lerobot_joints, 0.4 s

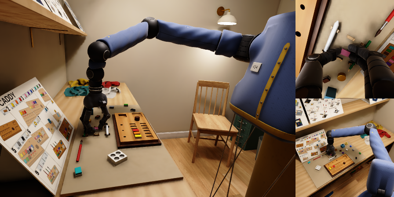R joints 100 25 -116 85 -69 11 118, 864 -135 838, 0 1 -100, 85 53 0, 21, tips 0 -22 176, 15 18 176, -15 23 178. Torso joints 659. Base. Camera 740 645 1237, -15 -94 -30, -99 13 8
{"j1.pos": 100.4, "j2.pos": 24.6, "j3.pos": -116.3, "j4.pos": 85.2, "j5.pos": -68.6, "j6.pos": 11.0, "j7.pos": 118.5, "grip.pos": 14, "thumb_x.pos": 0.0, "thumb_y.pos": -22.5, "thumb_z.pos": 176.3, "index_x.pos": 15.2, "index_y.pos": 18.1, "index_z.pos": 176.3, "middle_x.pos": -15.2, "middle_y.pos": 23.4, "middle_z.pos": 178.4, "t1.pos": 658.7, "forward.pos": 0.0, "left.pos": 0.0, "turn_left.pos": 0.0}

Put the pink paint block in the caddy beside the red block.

{"j1.pos": 105.0, "j2.pos": 25.1, "j3.pos": -117.7, "j4.pos": 88.9, "j5.pos": -68.9, "j6.pos": 13.8, "j7.pos": 107.2, "grip.pos": 4, "thumb_x.pos": 0.0, "thumb_y.pos": -20.1, "thumb_z.pos": 175.3, "index_x.pos": 15.2, "index_y.pos": 19.3, "index_z.pos": 177.2, "middle_x.pos": -15.2, "middle_y.pos": 18.6, "middle_z.pos": 176.6, "t1.pos": 658.3, "forward.pos": 0.0, "left.pos": 0.0, "turn_left.pos": 0.0}
